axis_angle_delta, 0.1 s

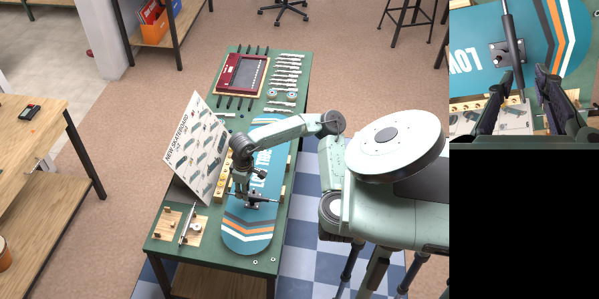R 561 -98 157, 0 0 -100, 17 99 0, 35. Base. Camera 336 786 1346, 21 -66 -72, -97 -24 -7

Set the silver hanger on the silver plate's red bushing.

position: 2.4 1.2 -0.3; rotation: 0.00 0.00 -1.00 9.5; gripper: 3.6
base: 0.0 0.0 0.0
